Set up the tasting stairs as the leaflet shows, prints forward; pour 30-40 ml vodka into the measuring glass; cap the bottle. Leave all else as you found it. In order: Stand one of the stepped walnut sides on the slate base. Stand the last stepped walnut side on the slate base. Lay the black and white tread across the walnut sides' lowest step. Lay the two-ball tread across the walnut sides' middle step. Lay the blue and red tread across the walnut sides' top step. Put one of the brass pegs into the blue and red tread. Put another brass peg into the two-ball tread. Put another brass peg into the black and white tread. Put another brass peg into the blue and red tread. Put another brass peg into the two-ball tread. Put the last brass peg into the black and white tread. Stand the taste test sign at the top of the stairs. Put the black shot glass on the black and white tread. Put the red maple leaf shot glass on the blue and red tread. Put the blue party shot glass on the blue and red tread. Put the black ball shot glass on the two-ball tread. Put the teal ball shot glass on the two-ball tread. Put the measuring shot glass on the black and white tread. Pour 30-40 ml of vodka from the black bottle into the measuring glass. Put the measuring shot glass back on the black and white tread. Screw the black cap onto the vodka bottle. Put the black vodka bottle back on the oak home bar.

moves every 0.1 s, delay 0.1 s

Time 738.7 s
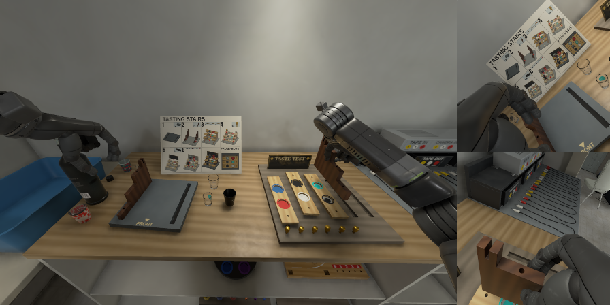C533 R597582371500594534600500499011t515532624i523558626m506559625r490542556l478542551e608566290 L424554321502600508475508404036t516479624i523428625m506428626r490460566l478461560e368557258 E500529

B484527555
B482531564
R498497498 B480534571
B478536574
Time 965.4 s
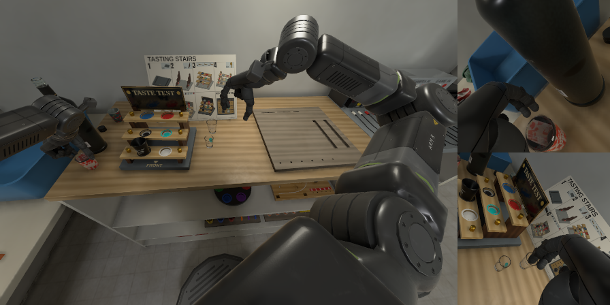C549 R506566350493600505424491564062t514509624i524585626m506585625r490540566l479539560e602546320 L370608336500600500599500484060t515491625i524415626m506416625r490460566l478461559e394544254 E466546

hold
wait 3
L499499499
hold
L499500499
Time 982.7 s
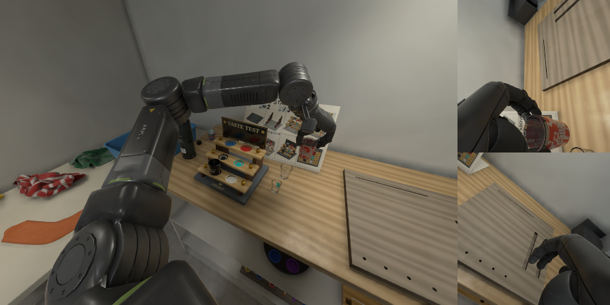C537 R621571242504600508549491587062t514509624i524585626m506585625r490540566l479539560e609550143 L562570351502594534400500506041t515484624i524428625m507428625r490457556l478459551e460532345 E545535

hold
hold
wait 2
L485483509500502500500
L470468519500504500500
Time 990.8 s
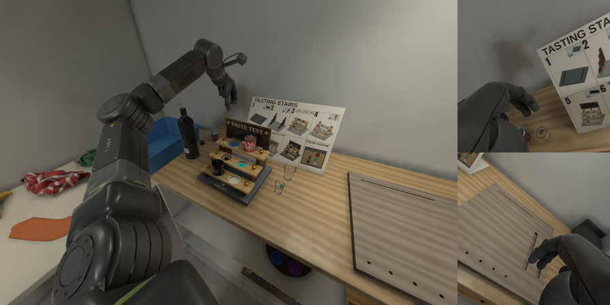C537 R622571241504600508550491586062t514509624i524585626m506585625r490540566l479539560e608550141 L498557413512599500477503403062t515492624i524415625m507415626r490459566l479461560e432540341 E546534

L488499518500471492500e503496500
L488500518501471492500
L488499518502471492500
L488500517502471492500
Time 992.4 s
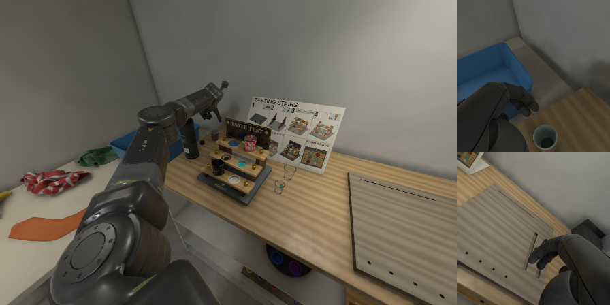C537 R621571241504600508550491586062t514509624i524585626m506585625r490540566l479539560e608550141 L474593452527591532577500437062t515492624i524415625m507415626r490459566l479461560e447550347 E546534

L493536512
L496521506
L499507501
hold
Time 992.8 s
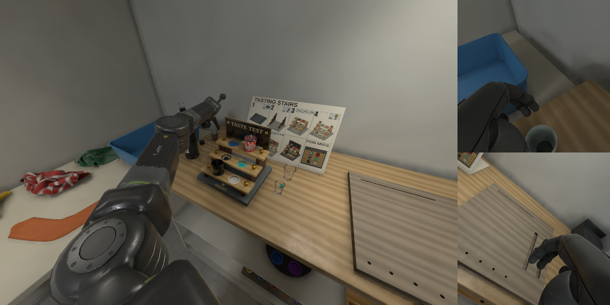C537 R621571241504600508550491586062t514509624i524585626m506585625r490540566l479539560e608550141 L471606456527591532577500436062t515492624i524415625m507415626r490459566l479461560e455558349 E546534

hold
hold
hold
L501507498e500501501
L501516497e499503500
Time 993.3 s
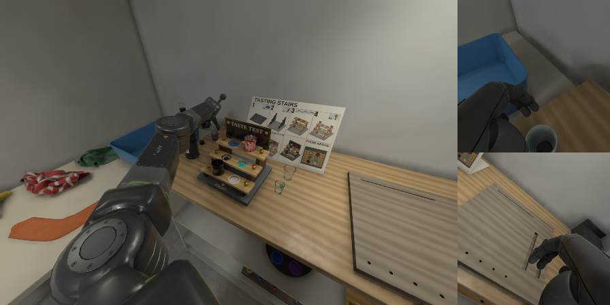C537 R621571241504600508550491586062t514509624i524585626m506585625r490540566l479539560e608550141 L472606457527591532577500436062t515492624i524415625m507415626r490459566l479461560e455558349 E546534

L500518497
L500514499
L500511499
L501509499
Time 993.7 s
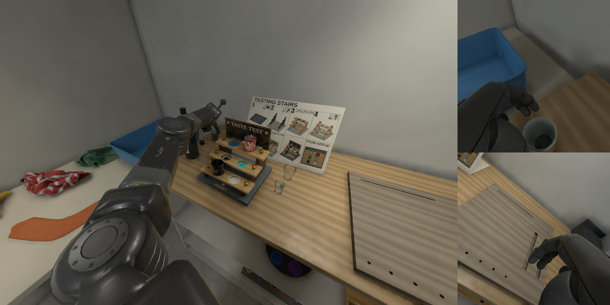C537 R621571241504600508550491586062t514509624i524585626m506585625r490540566l479539560e608550141 L472613456527591532577500436062t515492624i524415625m507415626r490459566l479461560e455560349 E546534

L500505499
hold
hold
hold
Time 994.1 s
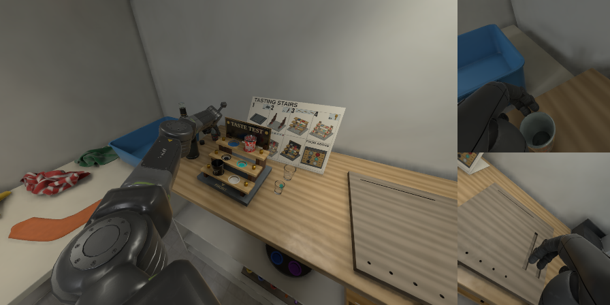C537 R621571241504600508550491586062t514509624i524585626m506585625r490540566l479539560e608550141 L472616456527591532577500436062t515492624i524415625m507415626r490459566l479461560e456561349 E546534

hold
hold
L499498499
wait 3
Lt500497500i500503500m500503500
Lt500495500i500505500m500505500
Lm500505500
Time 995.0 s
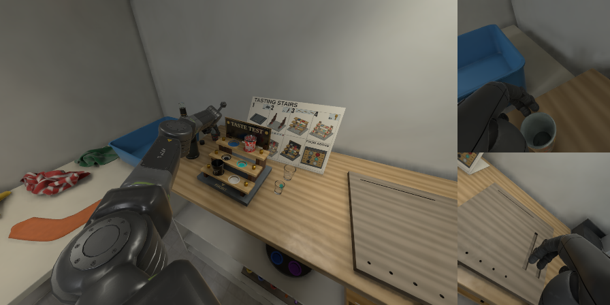C537 R621571241504600508550491586062t514509624i524585626m506585625r490540566l479539560e608550141 L472616456527591532577500436059t515491624i524416625m507416626r490459566l479461560e456561349 E546534

Lt500495500i500505500m500505500
Lt500496500i500505500m500505500
Lt500496500i500505500m500506500
Lt500496500i500505500m500506500
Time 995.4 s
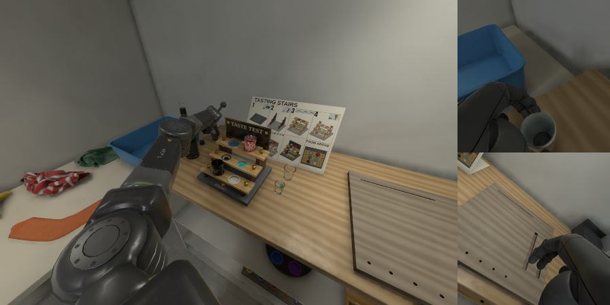C537 R621571241504600508550491586062t514509624i524585626m506585625r490540566l479539560e608550141 L472616456527591532577500436047t515485624i524423626m507422626r490459566l479461560e456561349 E546534

Lt500496500i500501500m500506500
Lt500500499i500501500m500501500
Lt500494499i499503499m500502499r500500499l500500499
Lt501489498i499506499m500505498r500500497l501500497
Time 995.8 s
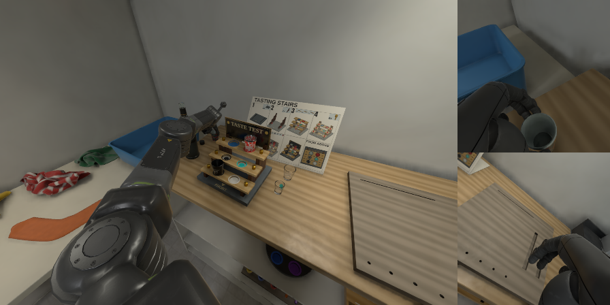C537 R621571241504600508550491586062t514509624i524585626m506585625r490540566l479539560e608550141 L472616456527591532577500436044t515484625i524424626m507426626r490459566l479461560e456561349 E546534

Lt501484498i499508499m499507498
L500497499t501485498r500500497
L500489498t501485498i499508499m500507498r500500497l501500497
L500479498
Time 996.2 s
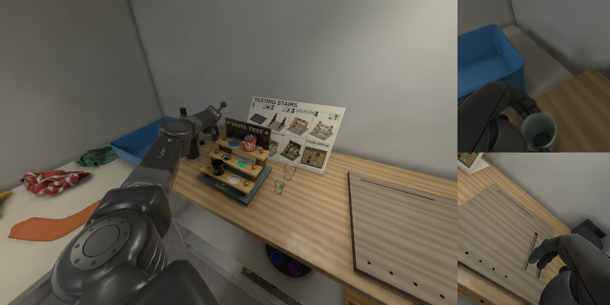C537 R621571241504600508550491586062t514509624i524585626m506585625r490540566l479539560e608550141 L472615456527591532577500436042t515483624i524425625m506426625r490460563l479461557e456561349 E546534

L499467499r500500497
L500459499r500500497l500500498
L500451499
L500445499
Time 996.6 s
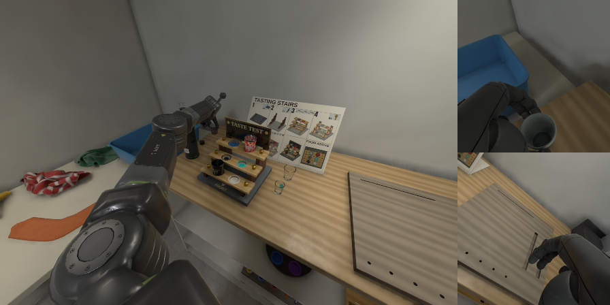C537 R621571241504600508550491586062t514509624i524585626m506585625r490540566l479539560e608550141 L472602456527591532577500436042t515483624i524425625m507427625r490460559l479461554e453556349 E546534

L500444499r500499498l500499498
L500443498
L500444495
L500444491r500499499l500499499e504472495
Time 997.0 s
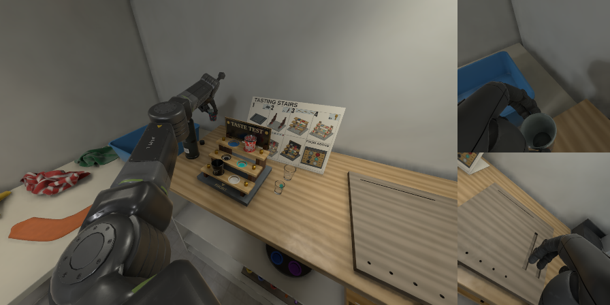C537 R621571241504600508550491586062t514509624i524585626m506585625r490540566l479539560e608550141 L472579456527591532577500436042t515483624i524425625m507427625r490459557l479460552e456547348 E546534

L501444486
L503444482500502500500
L508452479500508500500r499499499l500499500
L514461478500514500500
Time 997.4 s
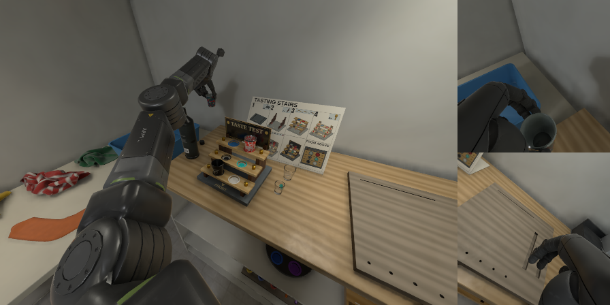C537 R621571241504600508550491586062t514509624i524585626m506585625r490540566l479539560e608550141 L472559451527591532577500436042t515483624i524425625m507427625r490458557l478459551e455536346 E546534

L519476473500518500500
L523488466500521500500
L524497458500523500500e456509491
L525499454500523499500e461509490
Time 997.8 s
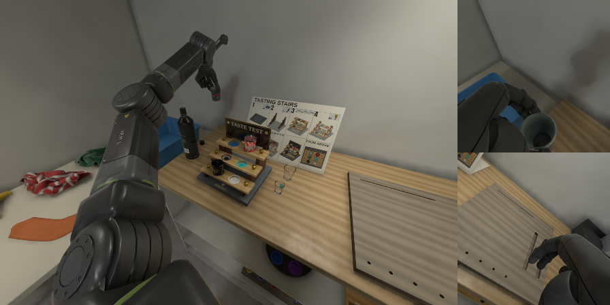C537 R621571241504600508550491586062t514509624i524585626m506585625r490540566l479539560e608550141 L480548440534591525559500419042t515483624i524425625m507427625r490458556l478458551e442534343 E546534

L526499451499523499500
L526499451499523500500
L526499452499523500500
L527500452499523500500
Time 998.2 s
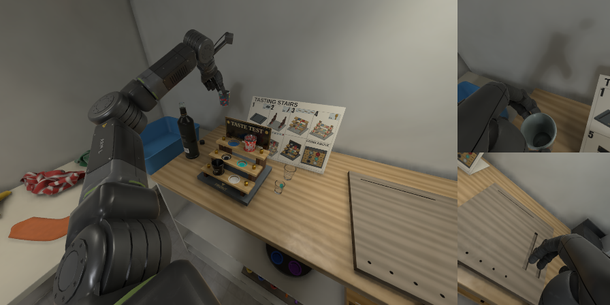C537 R621570241504600508550491586062t514509624i524585626m506585625r490540566l479539560e608550141 L492547418540591512526501404042t515483624i524425625m507427625r490458556l478458551e429538339 E546534

L527500452499523499500
L527500452499523499500
L527499453499523500500
L527499452500523500500e496500498
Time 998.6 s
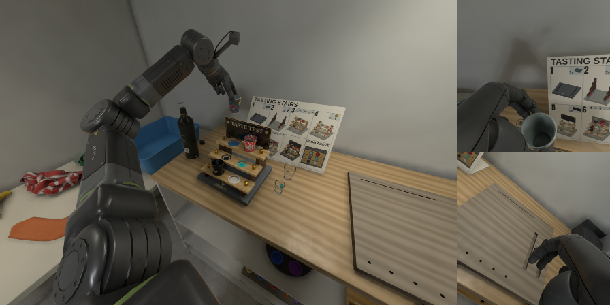C537 R621570241504600508550491586062t514509624i524585626m506585625r490540566l479539560e608550141 L503548397542591498494500400042t515483624i524425625m507427625r490458556l478458551e423543337 E546534

L527500452499523500500e497498498
L527499452499523499500
L528500453499523499500
L528501453499523500500
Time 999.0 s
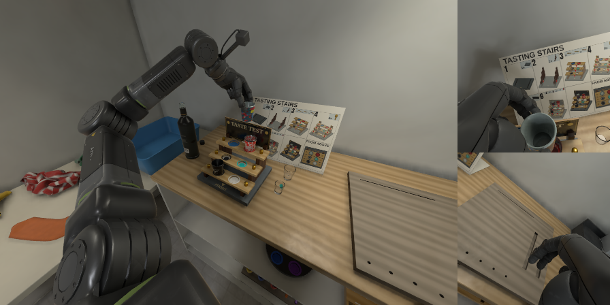C537 R621571241504600508550491586062t514509624i524585626m506585625r490540566l479539560e608550142 L514548377539591485463501407042t515483624i524425625m507427625r490458556l478458551e422543337 E546534

L528506453499522500500
L526513455499520500500
L524523459500518499500e501502501
L522531462500516499500
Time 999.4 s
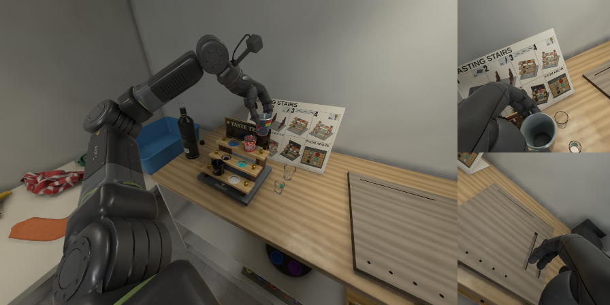C537 R621571241504600508550491586062t514509624i524585626m506585625r490540566l479539560e608550142 L525552358532591474437500423042t515483624i524425625m507427625r490458556l478458551e424543338 E546534

L519537465499513500500
L518541468499511500500
L518542470499511500500
L517542470500511500500
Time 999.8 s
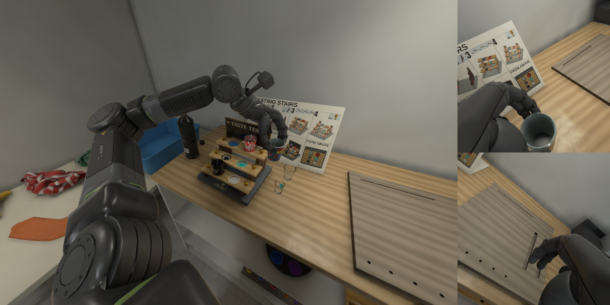C537 R621570241504600508550491586062t514509624i524585626m506585625r490540566l479539560e608550142 L533567343527591468423500436042t515483624i524425625m507427625r490458556l478458551e425545339 E546534

L517542470500511500500
L517542470500510499500e512503506
L517542470500510499500
L517542470500510500500
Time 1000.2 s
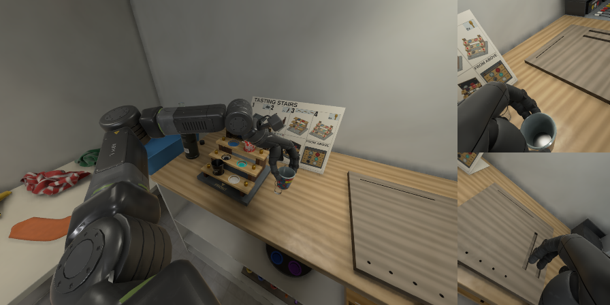C537 R621571241504600508550491586062t514509624i524585626m506585625r490540566l479539560e608550142 L540585331522591464414500448042t515483624i524425625m507427625r490458556l478458551e429547342 E546534

L517542470499510500500
L516541471500510500500
L512538477500508500500
L508533485500505499500e517507505
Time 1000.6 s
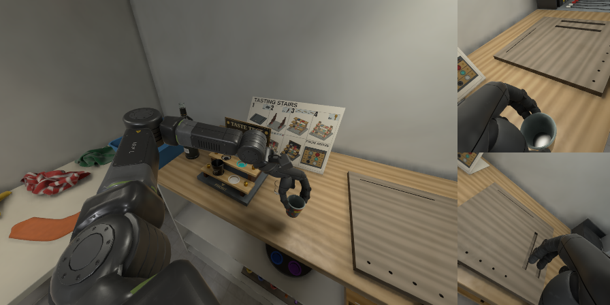C537 R621571241504600508550491586062t514509624i524585626m506585625r490540566l479539560e608550142 L547603318516591461407500462042t515483624i524425625m507427625r490458556l478458551e439550346 E546534

L503520493500502499500
hold
L499500500
hold
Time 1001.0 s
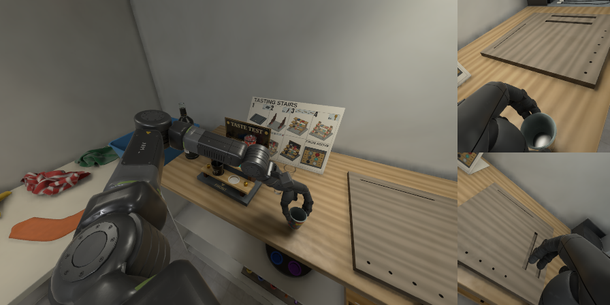C537 R621571241504600508550491586062t514509624i524585626m506585625r490540566l479539560e608550142 L548611315515591461406500465042t515483624i524425625m507427625r490458556l478458551e443552347 E546534

hold
L500503502499500500500
L500507503
L500508502
L500506501
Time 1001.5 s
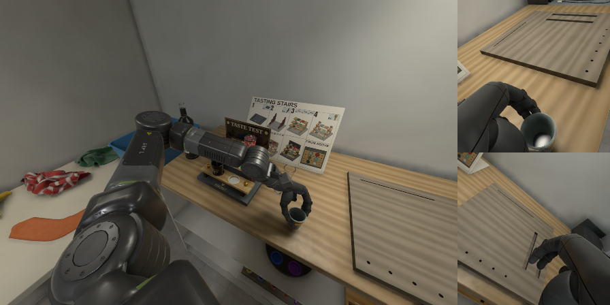C537 R621571241504600508550491586062t514509624i524585626m506585625r490540566l479539560e608550142 L548613316515590460406500465042t515483624i524425625m507427625r490458556l478458551e443553347 E546534

L500505500
L500504500
L499503500
L499502500
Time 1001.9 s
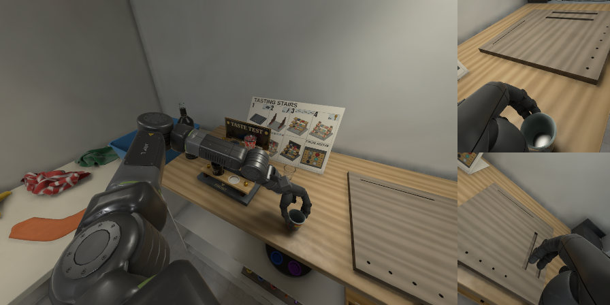C537 R621571241504600508550491586062t514509624i524585626m506585625r490540566l479539560e608550142 L548615316515590460406500465042t515483624i524425625m507427625r490458556l478458551e444554347 E546534

L499501500
L500501500
hold
hold
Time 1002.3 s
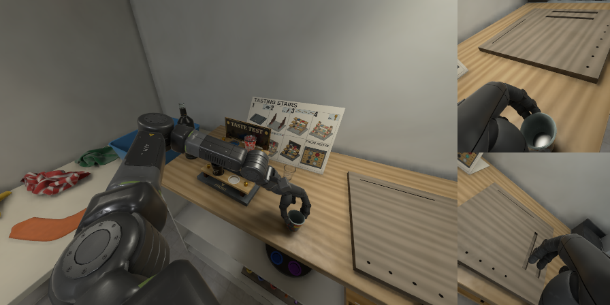C537 R621571241504600508550491586062t514509624i524585626m506585625r490540566l479539560e608550142 L548616316515590460406500465042t515483624i524425625m507427625r490458556l478458551e444555347 E546534

hold
hold
hold
L499500501
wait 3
Lt500493499i500504499m499504499
Lt500501500i500501500m500501500
Li500499500m500499500
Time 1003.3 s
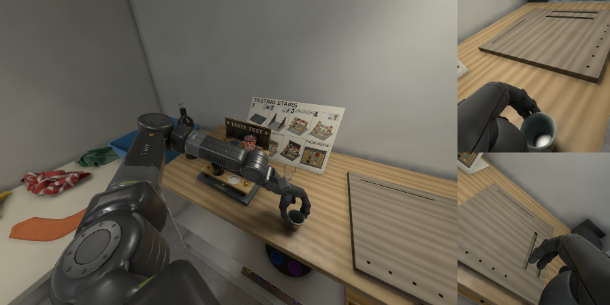C537 R621571241504600508550491586062t514509624i524585626m506585625r490540566l479539560e608550142 L548616316515590460406500465042t515483624i524425625m507427625r490458556l478458551e444555347 E546534

Lt500501500i500498500m500498500
Lt500501500i500497500m500497500
Lt500503500i500497500m500497500
Lt500508500i500492500m500491500r500500503l500501503
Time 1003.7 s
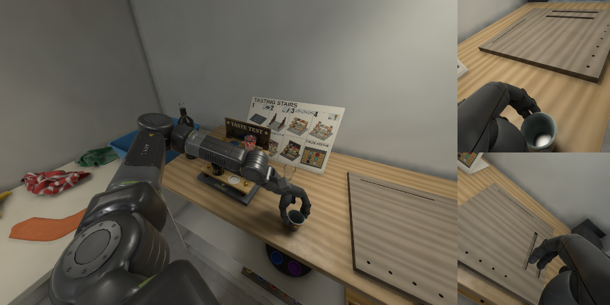C537 R621571241504600508550491586062t514509624i524585626m506585625r490540566l479539560e608550142 L548616316515590460406500465046t515485624i524423625m506424625r490458556l478458551e444555347 E546534

Lt500506500r500501504
Lm500493500r501503504l501502506
Lr500501505
Lm500499500r500501505l500500503
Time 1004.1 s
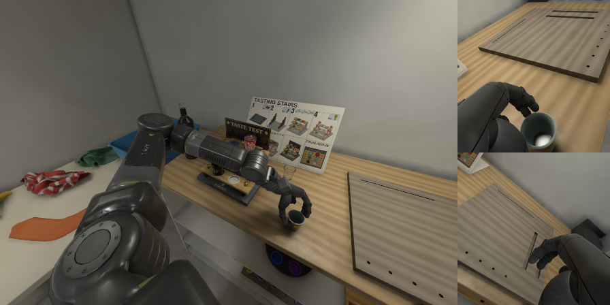C537 R621571241504600508550491586062t514509624i524585626m506585625r490540566l479539560e608550142 L548616316515590460406500465060t515491624i524416625m506416625r490459560l478460554e444555347 E546534

Ll500500502
Ll500500502
Lr500500502l501501502
L500497500
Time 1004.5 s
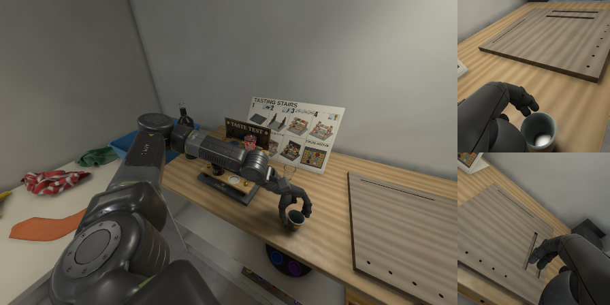C537 R621571241504600508550491586062t514509624i524585626m506585625r490540566l479539560e608550142 L548616316515590460406500465062t515492624i524415625m506415625r490460565l478460559e444555347 E546534

L500494500
L500486500
L499476501
L499474499504497503500
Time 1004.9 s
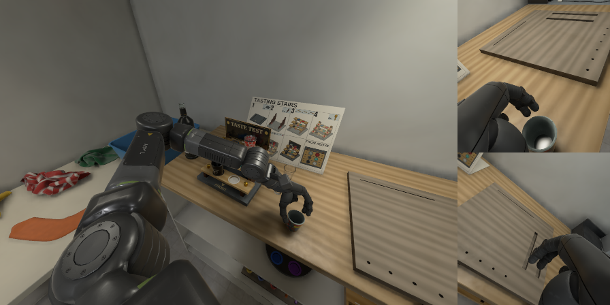C537 R621571241504600508550491586062t514509624i524585626m506585625r490540566l479539560e608550142 L548612316515590460406500465062t515492624i524415625m506415625r490460566l479461560e444554347 E546534

L500482496512493509500
L502490494518489512500e534477503
L503493495521488513500e543472502
L503494496521488513500e551472498
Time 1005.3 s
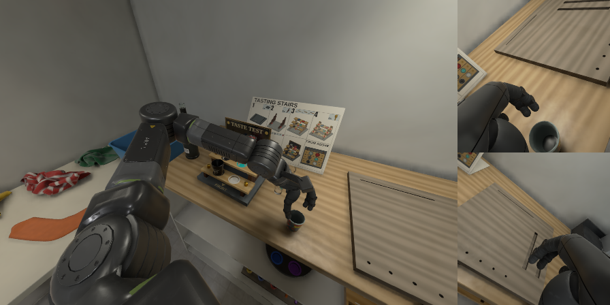C537 R622571241504600508550491586062t514509624i524585626m506585625r490540566l479539560e608550142 L548606316507597478411496454062t515492624i524415625m506415625r490460566l479461560e450547348 E546534

L502494496521488513500e557472493
L502494495521487513500e560471489
L502494495521487513500
L502500496519489512500
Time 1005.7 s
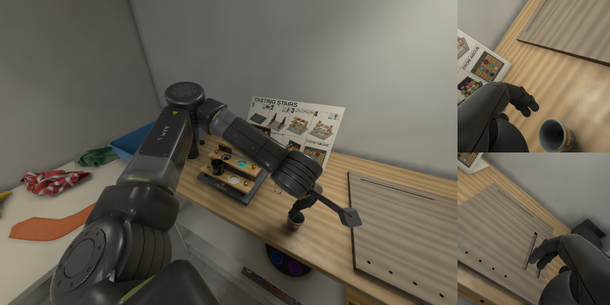C537 R621571241504600508550491586062t514509624i524585626m506585625r490540566l479539560e608550142 L548603315492600504420496440062t515492624i524415625m506415625r490460566l479461560e471535346 E546534

L502507497516491510500
L500509498510494507500
L499505500505497503500
L498501501
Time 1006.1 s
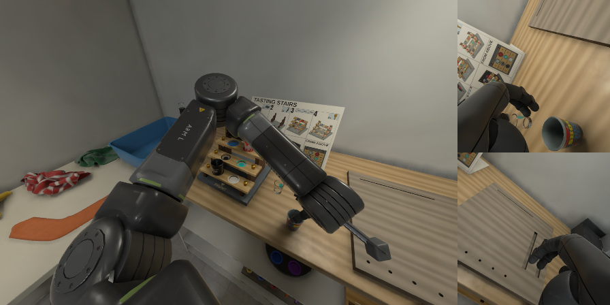C537 R621571241504600508550491586062t514509624i524585626m506585625r490540566l479539560e607550142 L548605315476594524430500429062t515492624i524415625m506415625r490460566l479461560e490530340 E546534

L498500500500500500500
hold
L499505500
L499514502
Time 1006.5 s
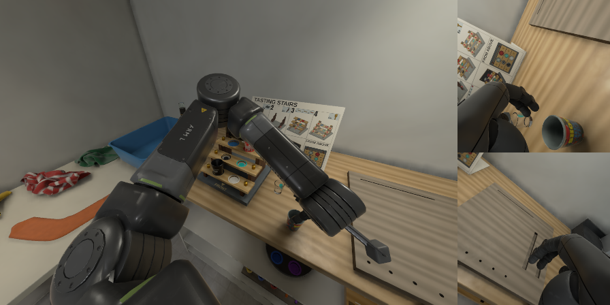C537 R621570241504600508550491586062t514509624i524585626m506585625r490540566l479539560e608550142 L548605315476594524430500429062t515492624i524415625m506415625r490460566l479461560e492530339 E546534

L499519502
L499517502e505508501
L499513501e505506500
L498511500e504505500
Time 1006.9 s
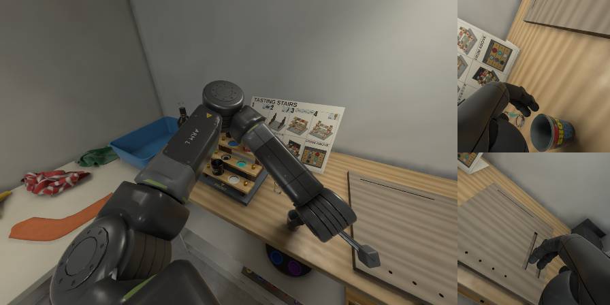C537 R621571241504600508550491586062t514509624i524585626m506585625r490540566l479539560e608550142 L548612315476594524430500429062t515492624i524415625m506415625r490460566l479461560e493534340 E546534

L498508500
L499504500
hold
hold
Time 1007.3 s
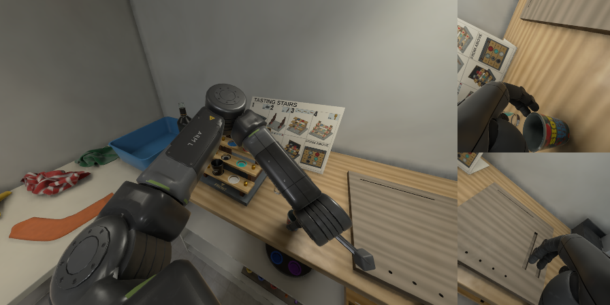C537 R621571241504600508550491586062t514509624i524585626m506585625r490540566l479539560e608550142 L548616315476594524430500429062t515492624i524415625m506415625r490460566l479461560e495536340 E546534

hold
Lt500494500i500505500m500505500
hold
Li500505500m500505500
Lt500496500i500505500m500505500
Lt500496500i500505500m500505500
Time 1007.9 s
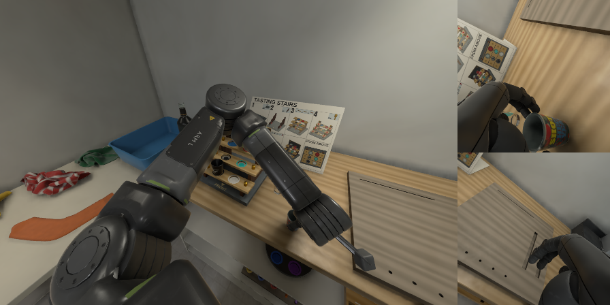C537 R621571241504600508550491586062t514509624i524585626m506585625r490540566l479539560e608550142 L548616315476594524430500429052t515487624i524420625m506419625r490460566l479461560e495536340 E546534

Lt500496500i500505500m500505500
Lt500496500i500505500m500505500
Lt500501500i500501500m500501500
Lt500494499i499502499m500502499r500500499l500500499
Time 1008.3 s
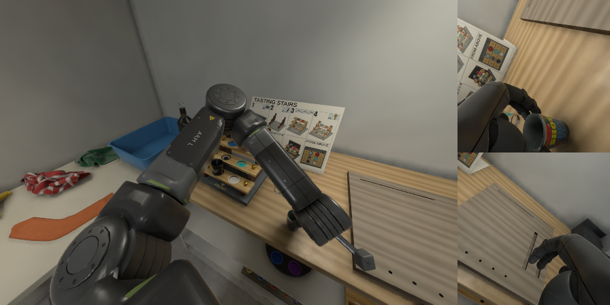C537 R621571241504600508550491586062t514509624i524585626m506585625r490540566l479539560e608550142 L548616315476594524430500429044t515484624i524425626m506424626r490460566l479461560e495536340 E546534

Lt501488498i499504499m500504498r500500497l500500497
Lt501484498i499506499m500506498l501500497
Lt501486498i500507499r500500497
L499494500i500508499m500507499r500500497l501499497
L499486500
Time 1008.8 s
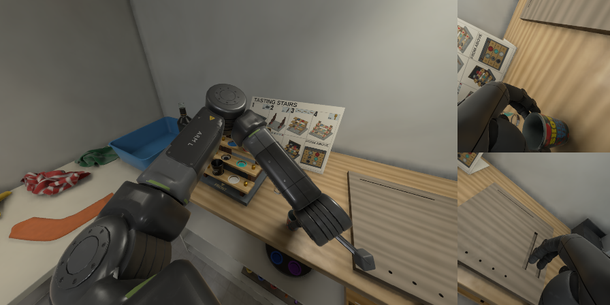C537 R621571241504600508550491586062t514509624i524585626m506585625r490540566l479539560e608550142 L548616315476594524430500429042t515482624i524425625m506425625r490460563l479461557e495536340 E546534

L497476503500501500500i499508499r500500497
L494468508500502500500t500486498r500499497l500500498
L490461514500504500500
L487457519500506500500r500499497l500500498e457478505
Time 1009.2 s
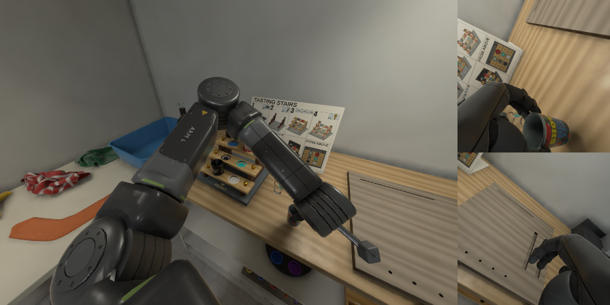C537 R621571241504600508550491586062t514509624i524585626m506585625r490540566l479539560e608550142 L547607317476594525429500430042t515482624i524425625m507425625r490460560l479460554e490531340 E546534

L485454523500508500500e450480504
L485453524500508500500e448485503
L484453524500508500500t501486498r500499499l500499499e448490501
L484453524500508500500e452494498
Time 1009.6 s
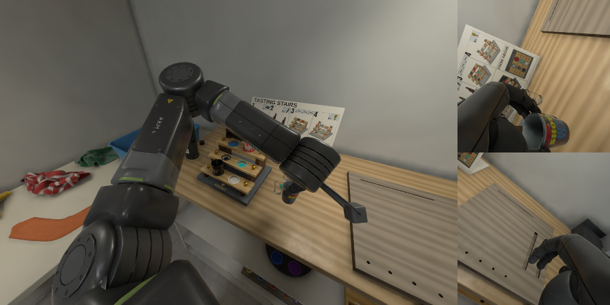C537 R621571241504600508550491586062t514509624i524585626m506585625r490540566l479539560e608550142 L542589325479594527422500437042t515482624i524425625m507425625r490459557l479460552e470524342 E546534

L483456526500509500500
L482459529500511500500r499499499l500499499
L478466534500513500500
L475474540500516500500
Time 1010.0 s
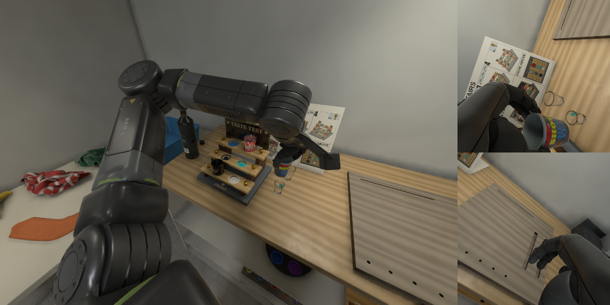C537 R621571241504600508550491586062t514509624i524585626m506585625r490540566l479539560e608550142 L536570336483594529414500448042t515482624i524425625m507425625r490458556l478459551e450524341 E546534

L472485543500518500500
L471493546501520500500e455531494
L471498546501521501500e462527492
L471499546501521500500
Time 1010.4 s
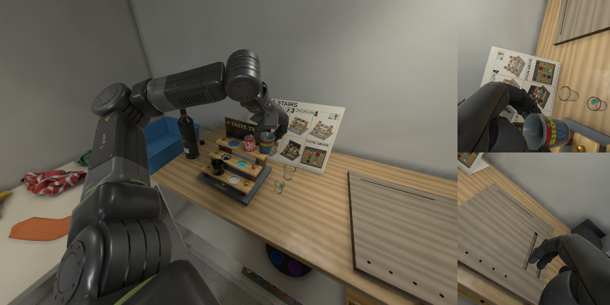C537 R621571241504600508550491586062t514509624i524585626m506585625r490540566l479539560e608550142 L525563353491594532404500471042t515482624i524425625m507425625r490458556l478458551e431535339 E546534

L471499546500521500500
L472499546501521500500
L472500547501521500500
L472501546501521501500
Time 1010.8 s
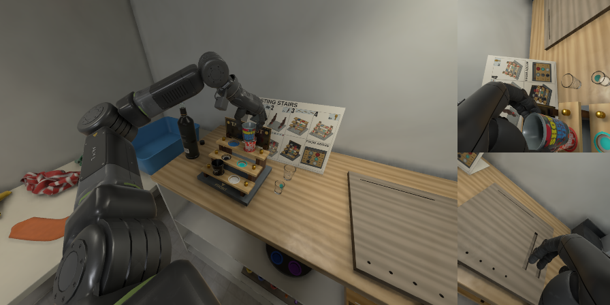C537 R621571241504600508550491586062t514509624i524585626m506585625r490540566l479539560e608550142 L513563372501594534400501501042t515482624i524425625m507425625r490458556l478458551e421545337 E546534

L474508542501520501500
L479519536501517500500
L485530525501511500500
L493534511501505501500t502486498m499507498r500499500
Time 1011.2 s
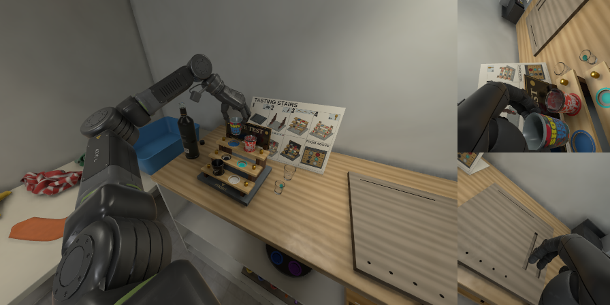C537 R621571241504600508550491586062t514509624i524585626m506585625r490540566l479539560e608550141 L503567390510594532404501529042t515482624i524425625m507425625r490458556l478458551e421547337 E546534

L498528502
L500514499
hold
L501499499
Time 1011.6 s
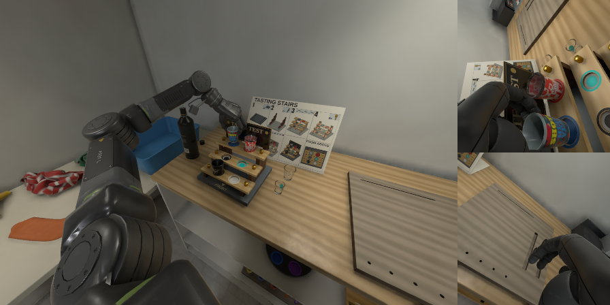C537 R621571241504600508550491586062t514509624i524585626m506585625r490540566l479539560e608550141 L501578393511594532406500533042t516482624i524425625m506425625r490457556l478458551e420550337 E546534

hold
L502501499499500501500
L503504500498501503500e506493502
L503506500497501503500
